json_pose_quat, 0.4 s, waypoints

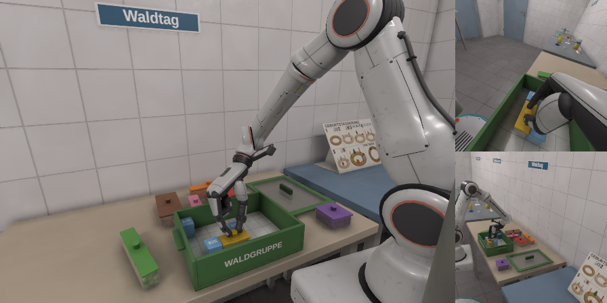R 368 255 942, -35 -5 -93, -15 99 0, 3, tips 19 50 176, 23 84 178, 10 64 90, -15 60 80, -31 59 73. Base. Camera -151 418 1329, 92 -27 -27, -29 -96 -3
{"arm": {"position": [0.368, 0.255, 0.942], "rotation": [0.181, 0.073, -0.981, 0.014], "gripper": 0.003, "thumb": [0.019, 0.050, 0.176], "index": [0.023, 0.084, 0.178], "middle": [0.010, 0.064, 0.090], "ring": [-0.015, 0.060, 0.080], "little": [-0.031, 0.059, 0.073]}, "base": [0.000, 0.000, 0.000]}

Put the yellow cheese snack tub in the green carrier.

{"arm": {"position": [0.368, 0.255, 0.945], "gripper": 0.010, "thumb": [0.019, 0.045, 0.176], "index": [0.022, 0.089, 0.178], "ring": [-0.014, 0.060, 0.080]}}
